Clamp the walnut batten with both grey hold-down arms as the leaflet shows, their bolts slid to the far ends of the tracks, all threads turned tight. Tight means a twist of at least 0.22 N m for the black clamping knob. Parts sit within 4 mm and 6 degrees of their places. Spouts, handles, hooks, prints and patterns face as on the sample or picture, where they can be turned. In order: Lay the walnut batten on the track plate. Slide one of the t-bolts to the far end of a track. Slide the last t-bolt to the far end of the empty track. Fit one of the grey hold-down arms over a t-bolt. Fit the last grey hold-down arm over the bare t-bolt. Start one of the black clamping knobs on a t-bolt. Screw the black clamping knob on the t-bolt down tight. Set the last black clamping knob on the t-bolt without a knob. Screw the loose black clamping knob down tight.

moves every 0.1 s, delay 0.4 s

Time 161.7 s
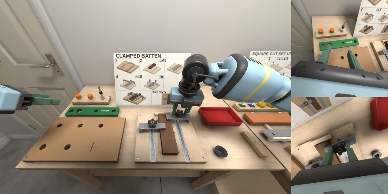C540 R538586322501600501596499473039e606540286 L416559318527570566592501461052e353541224 E500540

R499500501500552502500
R499500500500549501500
R499500500500531501500
R499500500500511501500
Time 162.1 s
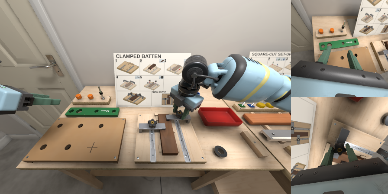C540 R538586322501600500547500412039e606539286 L416560318527570566592501461052e353541224 E500540

hold
hold
R499500500500500501510
hold
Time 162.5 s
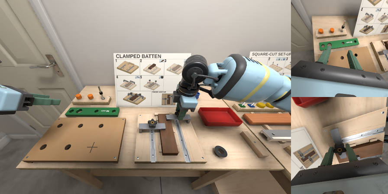C540 R538586322501600500492500400039e606539286 L416560318527570566592501461052e353541224 E500540

hold
hold
R500500500500496500500
R500500500500477500500
